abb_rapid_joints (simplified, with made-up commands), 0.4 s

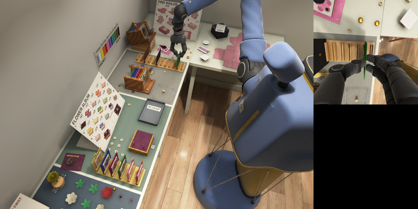R joints 9 125 -24 123 -65 26 -44, 418 -664 124, -10 4 -99, -94 33 11, 0, tips 0 -10 175, 15 9 177, -15 9 177. Torso joints 546. Base. Camera 626 655 1204, -2 -62 -78, -100 3 1
MoveAbsJ [9.1,124.9,-24.3,122.5,-64.8,26.1,-44.5], v10, fine, tool0;
g_MoveTo 0.0;
Set_thumb [0.0,-9.8,175.5];
Set_index [15.2,9.2,177.2];
Set_middle [-15.2,9.1,177.3];
Set_torso [546.4];
Set_base [0.0,0.0,0.0];

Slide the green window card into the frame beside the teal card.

MoveAbsJ [10.2,129.6,-17.1,122.8,-67.7,34.2,-42.6], v300, fine, tool0;
Set_thumb [0.0,4.9,168.2];
Set_index [15.2,-2.1,172.5];
Set_middle [-15.2,-2.2,172.7];
Set_base [0.1,0.0,0.0];
